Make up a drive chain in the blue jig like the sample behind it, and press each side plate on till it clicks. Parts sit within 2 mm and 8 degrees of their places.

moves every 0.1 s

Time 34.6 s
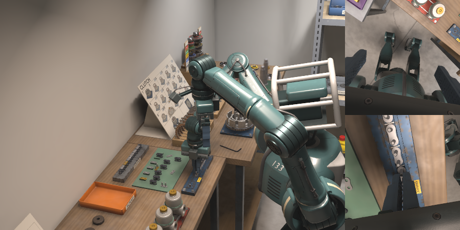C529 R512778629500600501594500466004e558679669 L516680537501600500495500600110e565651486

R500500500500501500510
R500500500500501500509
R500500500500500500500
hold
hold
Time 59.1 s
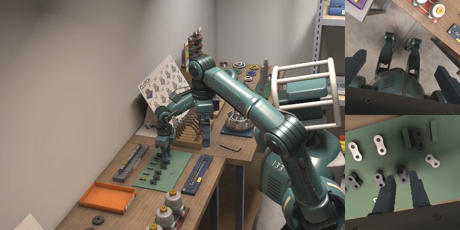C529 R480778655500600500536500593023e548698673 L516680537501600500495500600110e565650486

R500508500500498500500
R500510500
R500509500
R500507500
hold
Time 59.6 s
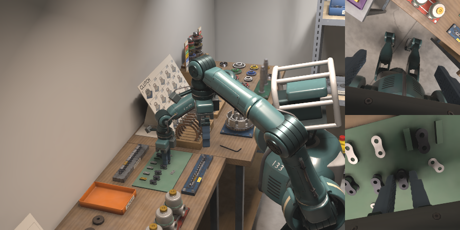C529 R480783655500600500534500594023e547700673 L516680537501600500495500600110e565650486

hold
R500500500500500500477
hold
hold
hold
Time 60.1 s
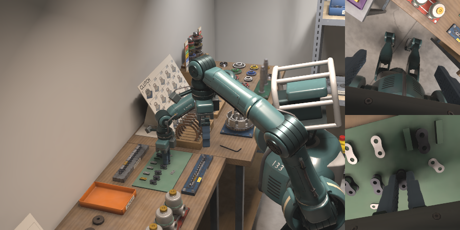C529 R480783655500600500534500594014e547700673 L516680537501600500495500600110e565650486

hold
hold
R500491500
R501483500500501500500
R505479499500506500500e509497504
R510481498500514500500
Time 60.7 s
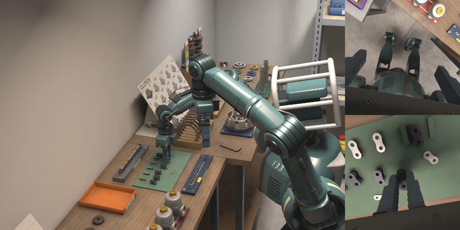C529 R481776655500600500540500592014e549698674 L516680537501600500495500600110e565651486

R516488497500525500500
R524495495499534500500
R530499494499542500500
R533500494500548500500
R534500493500550499500e528510513
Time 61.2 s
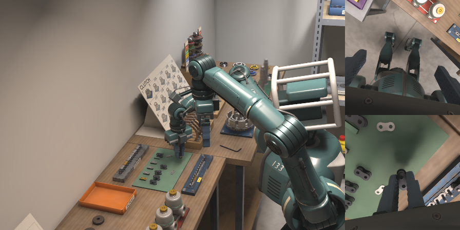C529 R496774653499600500591500541014e561698680 L516680537501600500495500600110e565651486

R534500493500550499500
R532501494500546499500
R527500495500540499500
R520500496500530500500
R513500497500520500500
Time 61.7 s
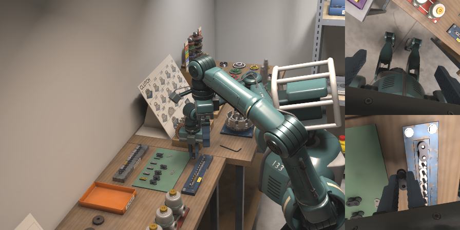C529 R510774650500600500596500471014e575709686 L516680537501600500495500600110e565651486

R506500499500510499500
R502500500
hold
hold
R503500499
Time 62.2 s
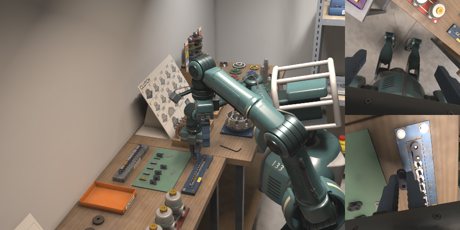C529 R511774650501600501594500466014e576711687 L516680537501600500495500600110e565651486

R507500497
R512500496
R514500495500501500500
R512500495
R509501496
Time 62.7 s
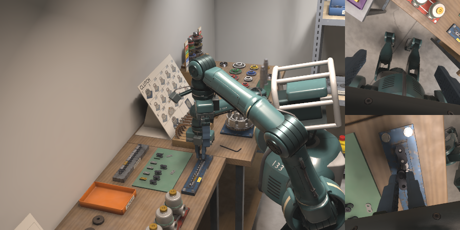C529 R517774648500600500594500465014e580728688 L516680537501600500495500600110e565651486

R505503498
R502504500
R501504501
R500504500
R500503500
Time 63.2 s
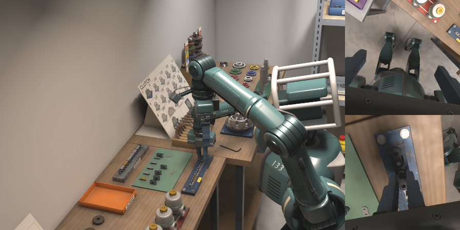C529 R518776648501600501594500465014e581732688 L516680537501600500495500600110e565651486

R500502500
hold
hold
hold
R500502500
R500504500
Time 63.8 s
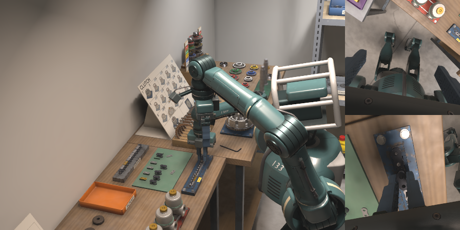C529 R518777648501600501594500465014e581732688 L516680537501600500495500600110e565651486

R500506500
R500507500
R500506500
R500505500
hold
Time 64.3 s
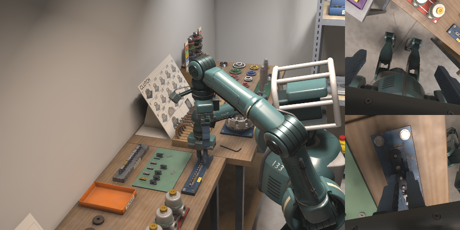C529 R518780648501600501594500465014e581734688 L516680537501600500495500600110e565651486

hold
hold
R500500500500500500510
R500500500500500500506
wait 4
R500497500
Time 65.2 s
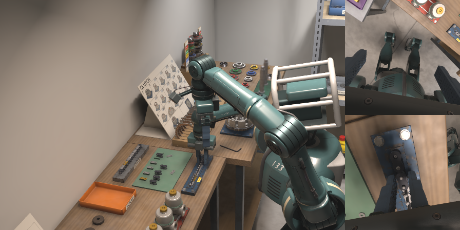C529 R518780648501600501594500465020e581734688 L516680537501600500495500600110e565651486

R500490500
R496485499500496500503
R490484499500490500500
R484488501500483500500e487427498
R478494501500475500500
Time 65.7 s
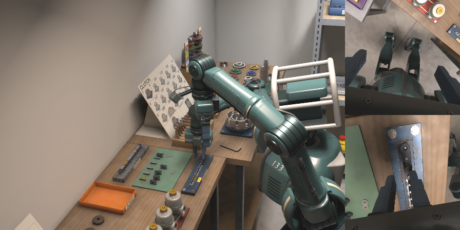C529 R515774648500600501598500479023e578713688 L516680537501600500495500600110e565651486

R471500499499469500500
R463501499499461501500
R456501499500454501500
R454503499500450500500
R454506500500450500500
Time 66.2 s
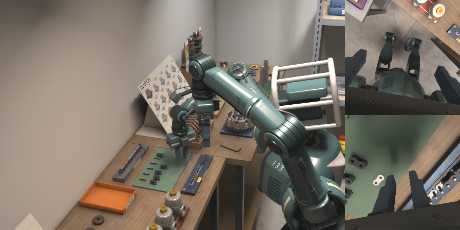C529 R494774647501600501585499552023e557695677 L516680537501600500495500600110e565651486

R458508501500454501500
R464508500500460501500
R474506500500470501500
R483504501500480500500
R491502501500490500500
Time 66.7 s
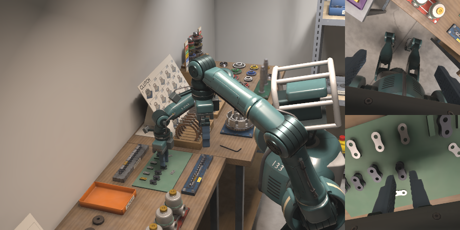C529 R478778646500600500539500592023e543696669 L516680537501600500495500600110e565651486

hold
hold
hold
hold
R501502501
R501505501
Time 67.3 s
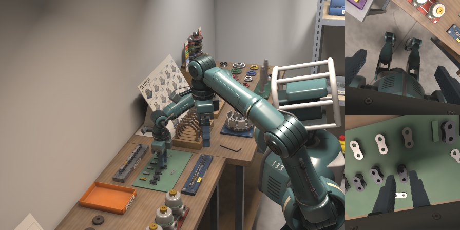C529 R476778646500600500534500594023e542696669 L516680537501600500495500600110e565651486

R500509500
R500510500
R500509500
R500507500
hold
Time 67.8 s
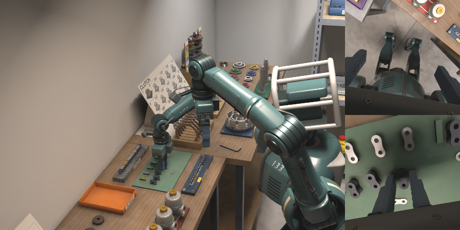C529 R476783646500600500534500594023e541698668 L516680537501600500495500600110e565651486

hold
R500500500500499500477
hold
hold
hold
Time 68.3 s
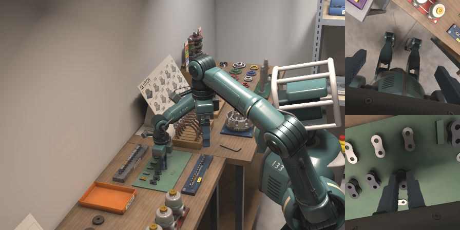C529 R476783646500600500533500594014e541698668 L516680537501600500495500600110e565651486

hold
hold
R500491500
R501482500500502500500
R505479499500507500500e510495505
R510481499500514500500
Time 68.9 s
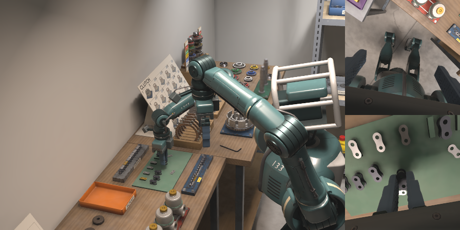C529 R478776646500600500540500592014e544696669 L516680537501600500495500600110e565651486

R517488498500524500500
R524496497500534500500
R530500496500543500500
R534500495500548500500
R535500495500550500500
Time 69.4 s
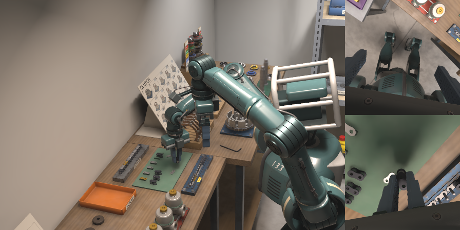C529 R493774644500600501591500542014e554693675 L516680537501600500495500600110e565651486

R535500496499550500500
R532500496499547499500e526505512
R528500496500540499500e521506509
R520500497500530499500e515504506
R513500498500520500500e510503504
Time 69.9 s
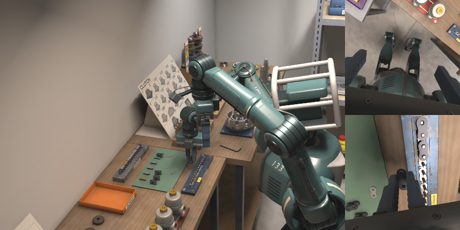C529 R507774643500600500597500474014e567695681 L516680537501600500495500600110e565651486

R507500499500510499500e505502502
R502500500
hold
hold
R503500499
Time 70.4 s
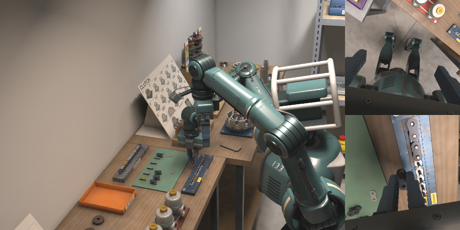C529 R509774643501600500594499466014e568695681 L516680537501600500495500600110e565651486

R507500497500501500500
R512500495500502500500
R514500495500502500500
R512500495500502500500
R509501497
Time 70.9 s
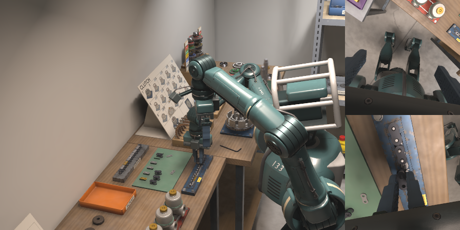C529 R515774641500600500593500463014e572698683 L516680537501600500495500600110e565651486

R505503498500501500500
R502504499
R501504500
R500504500
R500503500
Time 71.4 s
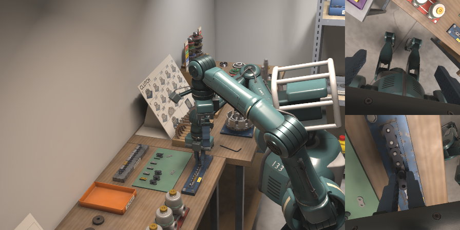C529 R516776640500600500593500462014e573699683 L516680537501600500495500600110e565651486

R500502500
R500502500
hold
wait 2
R500501500
R500503500
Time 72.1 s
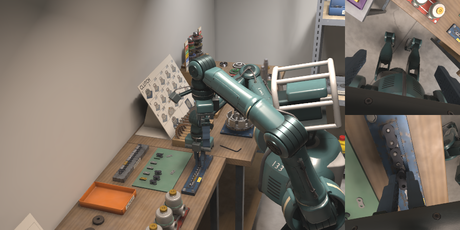C529 R516777640500600500593500462014e572699683 L516680537501600500495500600110e565651486

R500506500
R500507500
R500506500
R500505500
hold
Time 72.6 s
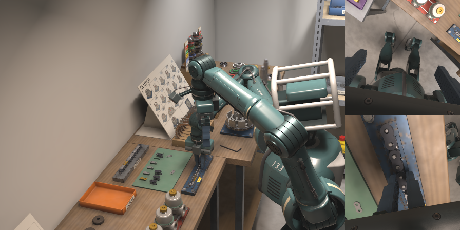C529 R516780640500600500593500462014e571699683 L516680537501600500495500600110e565651486

hold
hold
R500500500500500500510
R500500500500500500506
hold
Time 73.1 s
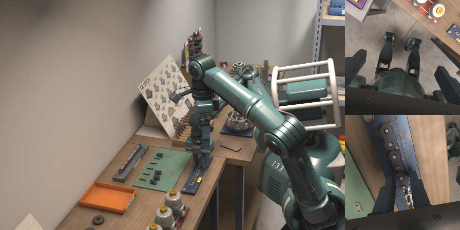C529 R516780640500600500593500462024e571699683 L516680537501600500495500600110e565651486

hold
R500497500
R500490500
R495485503500496500503
R487484509500489500500
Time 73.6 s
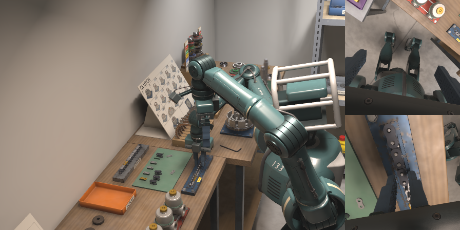C529 R515777641500600500594500465021e572699683 L516680537501600500495500600110e565651486

R475488518500479500500
R462496527500469500500
R452501534500461500500
R448504537500457500500
R448505537500456501500
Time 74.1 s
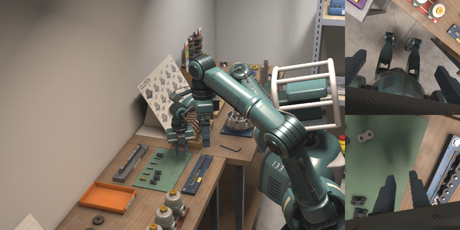C529 R493774655501600500597499523023e560695678 L516680537501600500495500600110e565651486

R449506536500458501500
R455506532501463501500
R467506523501472501500
R479504515500481501500
R491501507
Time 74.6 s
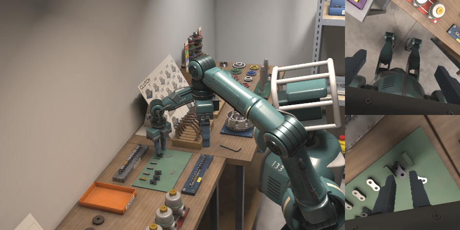C529 R472777668500600499568500574023e544700671 L516680537501600500495500600110e565651486

R498500502501498500500
hold
hold
R499500500500494500500
R499500500500487500500
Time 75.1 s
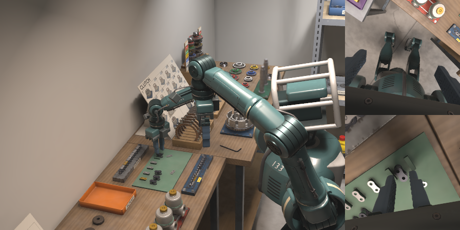C529 R472777669500600500564500577023e543700670 L516680537501600500495500600110e565651486

R499500499500480500500
R500500498500476500500
R500500499500478500500
R499500499500483500500
R499500500500491500500
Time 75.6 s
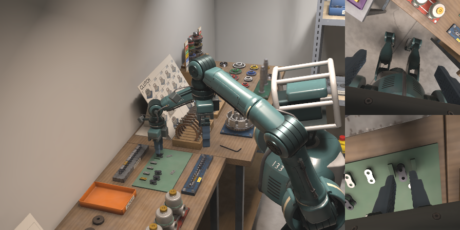C529 R471777668500600500534500594023e543701671 L516680537501600500495500600110e565651486

hold
hold
R500503500
R500506500
R500508500
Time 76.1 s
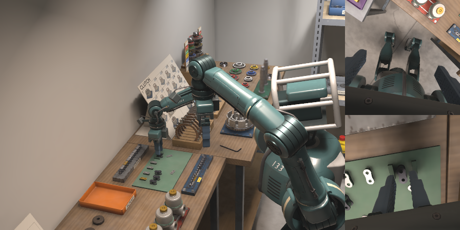C529 R471779668500600500529500596023e543701671 L516680537501600500495500600110e565651486

R500509499
R500509499
R500507500
hold
hold
R500500500500500500477
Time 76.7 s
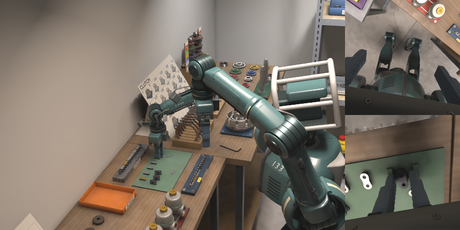C529 R471782668500600500529500596023e542702671 L516680537501600500495500600110e565651486

hold
hold
hold
hold
hold
